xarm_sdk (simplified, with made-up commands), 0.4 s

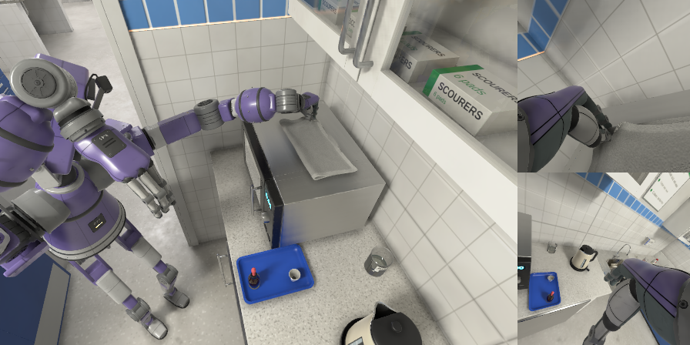R 420 18 1457, 0 0 -100, 100 0 0, 96, tips 15 -12 123, 21 106 124, 4 106 125, -13 107 122. L 500 715 1230, 5 37 -93, -14 -92 -37, 0, tips 14 -38 124, 22 -53 126, 3 -52 126, -13 -47 122. Camera 774 -155 1857, -35 59 -73, 86 51 0
right.set_servo_cartesian([419.8, 18.3, 1456.8, 180.0, 0.0, 90.0])
right.set_gripper_position(850)
right.move_thumb(14.9, -12.0, 123.1)
right.move_index(21.1, 105.6, 124.2)
right.move_middle(3.9, 106.3, 125.3)
right.move_ring(-12.6, 106.7, 121.6)
left.set_servo_cartesian([499.7, 715.3, 1229.7, -158.3, 0.1, -8.4])
left.set_gripper_position(0)
left.move_thumb(13.5, -37.7, 124.5)
left.move_index(21.6, -52.9, 126.3)
left.move_middle(3.3, -51.6, 126.1)
left.move_ring(-12.6, -47.0, 121.6)

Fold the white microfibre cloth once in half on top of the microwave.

right.set_servo_cartesian([419.9, 17.9, 1456.6, 180.0, 0.0, 90.0])
left.set_servo_cartesian([490.3, 723.7, 1219.3, -158.2, 0.0, -8.4])
left.move_thumb(21.6, -81.7, 98.1)
left.move_index(18.4, -25.1, 111.8)
left.move_middle(5.1, -37.5, 117.7)
left.move_ring(-12.5, -47.4, 121.9)
